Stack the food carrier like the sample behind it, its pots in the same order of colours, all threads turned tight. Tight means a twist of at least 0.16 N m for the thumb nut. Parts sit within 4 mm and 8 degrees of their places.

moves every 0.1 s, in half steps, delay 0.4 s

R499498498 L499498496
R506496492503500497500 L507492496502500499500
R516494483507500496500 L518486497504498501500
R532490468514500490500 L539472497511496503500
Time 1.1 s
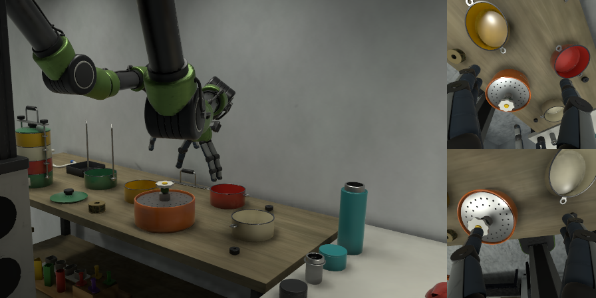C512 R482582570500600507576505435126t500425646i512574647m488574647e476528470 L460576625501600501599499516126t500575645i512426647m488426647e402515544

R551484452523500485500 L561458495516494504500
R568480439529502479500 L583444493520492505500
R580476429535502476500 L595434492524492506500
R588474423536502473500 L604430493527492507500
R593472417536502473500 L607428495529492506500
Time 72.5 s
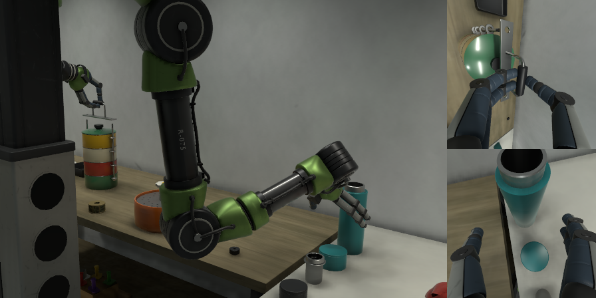C512 R574598530547574548572500430126t500425646i512574647m488574647e484583462 L383547679538577552546436562010t500513644i512487647m488486646e373569573

L499514498
L501514497
L501512497
L501512496
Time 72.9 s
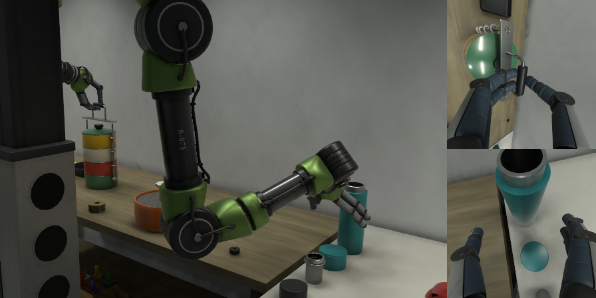C512 R574598530547574548572500430126t500425646i512574647m488574647e484583462 L384550678536578551545438564010t500513644i512487647m488486646e374570573

hold
L499502496
hold
Lm500515493
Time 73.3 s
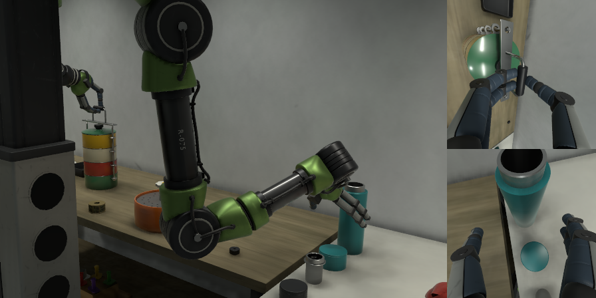C512 R574598530547574548572500430126t500425646i512574647m488574647e484583462 L384553678535579551545438564010t500513644i512487647m488486646e374570571

hold
hold
L499496498
L500498500t500488495i500512495m500511495
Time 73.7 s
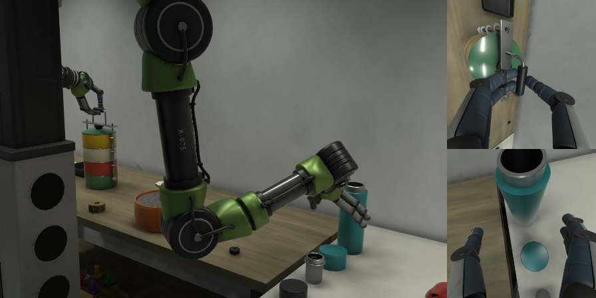C512 R574598530547574548572500430126t500425646i512574647m488574647e484583462 L384554678535579551545438564010t500513644i512487647m488486646e374571571

Lt500496499i500504499m500504499
L499498498t500501500i500499500m500499500
Lt500502500i500498500m500498500
Lt500503500i500497500m500497500
Lt500504500i500496500m500496500
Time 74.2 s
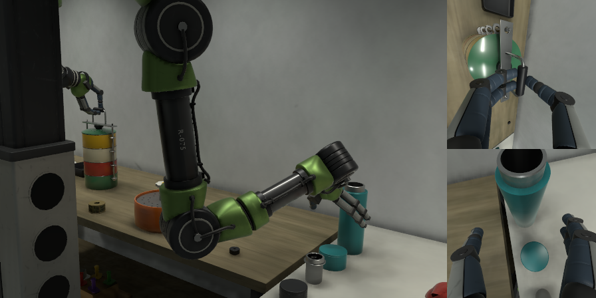C512 R574598530547574548572500430126t500425646i512574647m488574647e484583462 L383554678535579551545438564010t500514644i512487647m488486646e374571571

Lt500513500i500487499m500488500
hold
Lt500509501i500490500
Lm500496500
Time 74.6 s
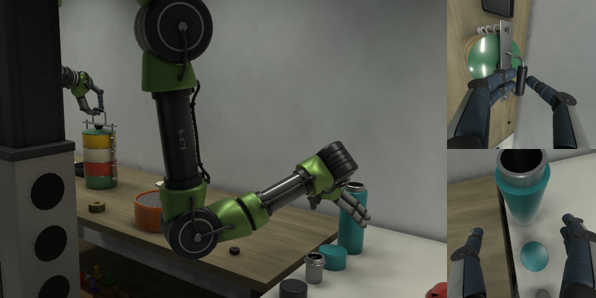C512 R574598530547574548572500430126t500425646i512574647m488574647e484583462 L383554678535579551545438564016t500517645i512484647m488483646e374571571

Lm500498500
Lt500501500
hold
hold
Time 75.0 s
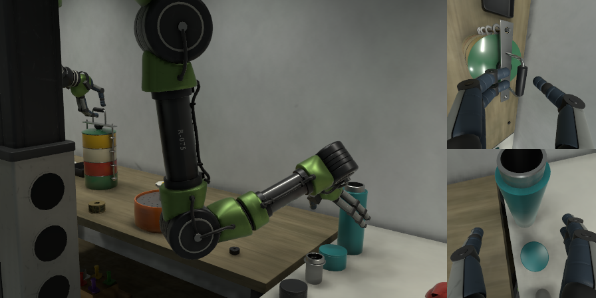C512 R574598530547574548572500430126t500425646i512574647m488574647e484583462 L383554678535579551545438564040t500529645i512472647m488472646e374571571

R499484498 L497482492
R500470500 L495466485
R500458500 L502440470500502500500
R499458498 L516428456503506501500
R499470498 L550440445505510502500
L585468441506514504500
R501494497 L611502442506516504500
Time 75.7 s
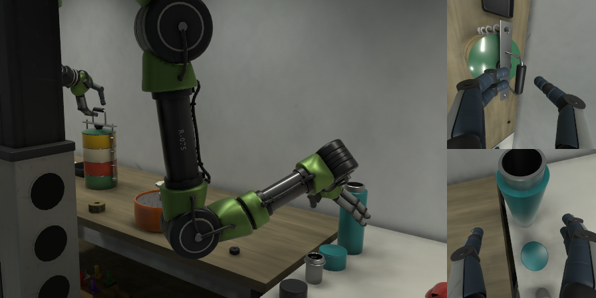C512 R574597530547574548572500430126t500425646i512574647m488574647e484583462 L383552678535579551545438564042t500530646i512471647m488471646e374570571

L621522447506518506500
L623534451508518505500
L623536453508518504500
L621538454508516504500
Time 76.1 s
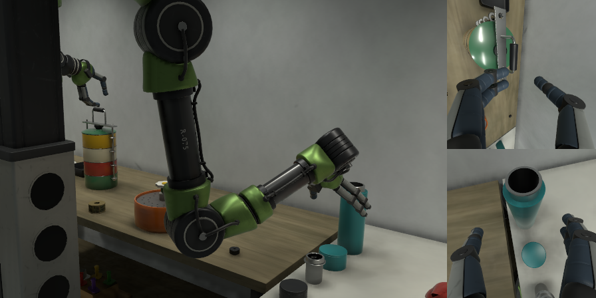C512 R574591530547574548571500430126t500425646i512574647m488574647e486583463 L389543670536578551549437561042t500530646i512471647m488471646e375571571

L621538454508518504500
L621540454508518504500
L623540453506518504500
L624540455504518505500
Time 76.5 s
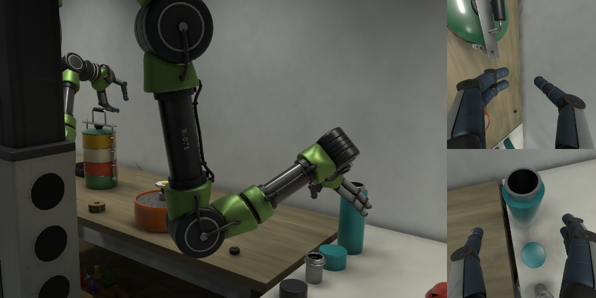C512 R574591530547574548572500430126t500425646i512574647m488574647e486583463 L410547662539577550557437553042t500530646i512471647m488471646e384575563

L622538455502518506500
L622538455500518506500
L622538455498516507500
L622538455495518510500
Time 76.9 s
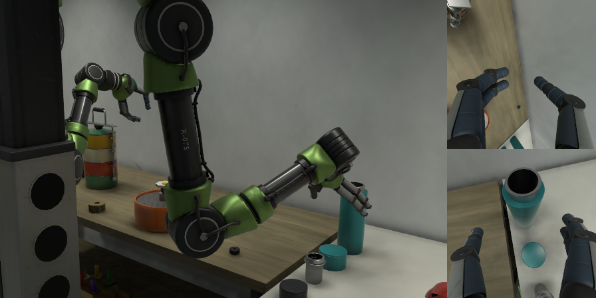C512 R574591530547574548572500430126t500425646i512574647m488574647e486583463 L430554655541576550563437545042t500530646i512471647m488471646e390579555

L622538455493518511500
L622536455492518514500
L622538455490518514500
L622536455487518517500
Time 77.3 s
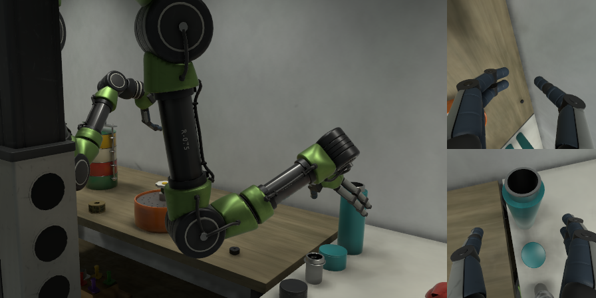C512 R574591530547574548572500430126t500425646i512574647m488574647e486583463 L451561648543578546570439538042t500530646i512471647m488471646e395580550

L622538455485518518500
L625536457482516521500
L625538457481516524500
L625536457482516526500
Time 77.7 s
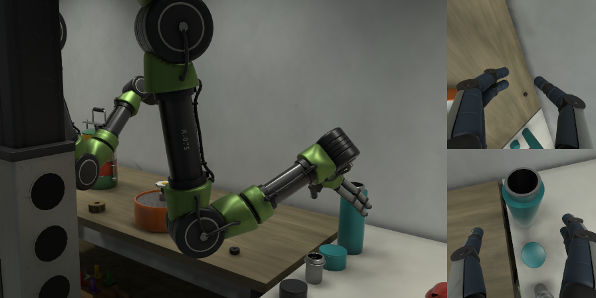C512 R574591530547574548572500430126t500425646i512574647m488574647e486583463 L471567641541583538578446533042t500530646i512471647m488471646e401579551

L625536457482518526500
L625536457482518526500
L623536457482516526500
L623536457484516527500
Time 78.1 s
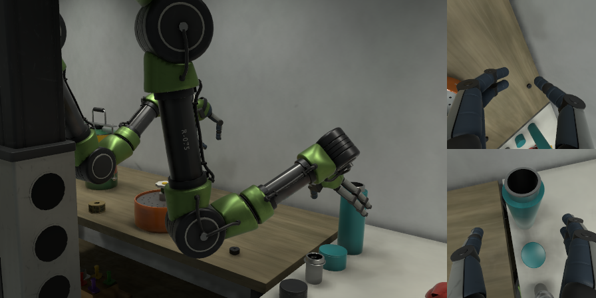C512 R574591530547574548572500430126t500425646i512574647m488574647e486583463 L492574634534590526586459530042t500530646i512471647m488471646e412575556

L623536457484516527500
L616534458486516526500
L605532462487514524500
L582524468490512519500
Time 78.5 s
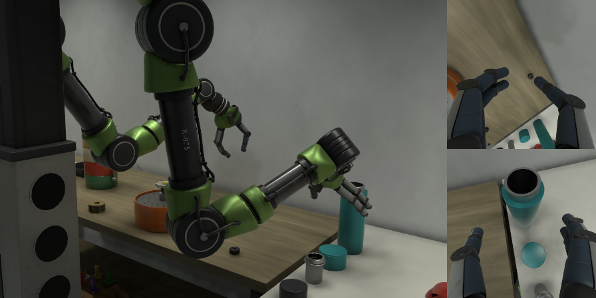C512 R574591530547574548572500430126t500425646i512574647m488574647e486583463 L513581627521597513594476524042t500530646i512471647m488471646e427567562

L558516477494508513500
L531508486496506508500
hold
hold
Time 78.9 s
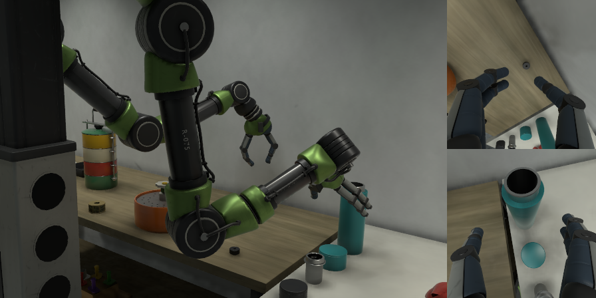C512 R574591530547574548572500430126t500425646i512574647m488574647e486583463 L533587620506600503598494517042t500530646i512471647m488471646e444553566

hold
hold
hold
hold
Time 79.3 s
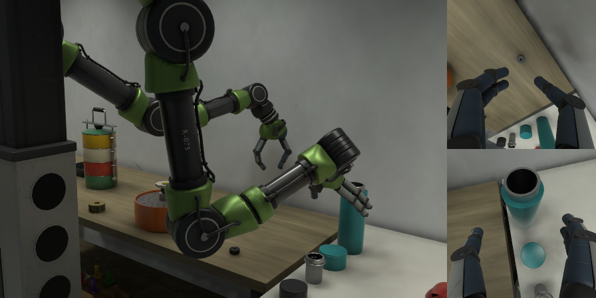C512 R574591530547574548572500430126t500425646i512574647m488574647e486583463 L541590617499600500599500513042t500530646i512471647m488471646e451544567

L494498502
hold
L494500502
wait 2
L496498499
hold
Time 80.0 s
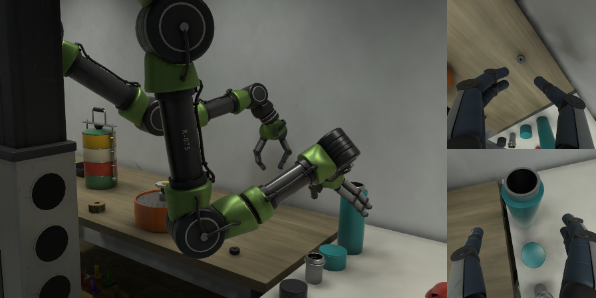C512 R574591530547574548572500430126t500425646i512574647m488574647e486583463 L540590618500600500599500513042t500530646i512471647m488471646e451544567

hold
R497506499e503508501 L497506499e501506502
R497522499e503524501 L497522499e501522502
R497542499e503542501 L497542499e501540502
R498558501e500552500 L497558499e501550502
R498564501e498556501 L497564499e501554502
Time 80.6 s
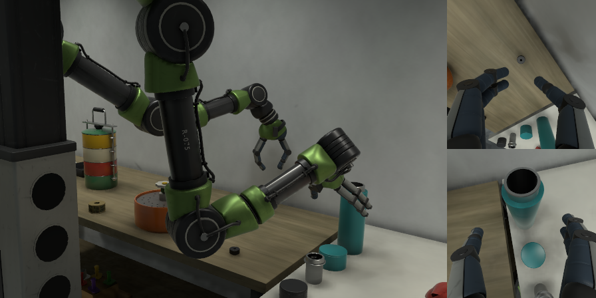C512 R574591530547574548572500430126t500425646i512574647m488574647e486583463 L540590618500600500599500513042t500530646i512471647m488471646e451544567

R498562501e500556500 L497562499e501554502
R496552499e503556501 L497552499e501554502
R496536499e507548502 L496536499e501546504
hold
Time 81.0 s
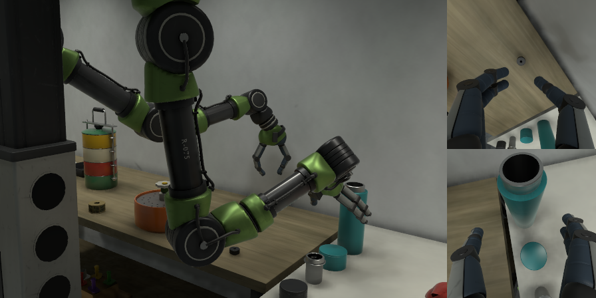C512 R574597530547574548572500430126t500425646i512574647m488574647e486589463 L540596618500600500599500513042t500530646i512471647m488471646e451550567

hold
R497498499
R497498499 L497498499
hold
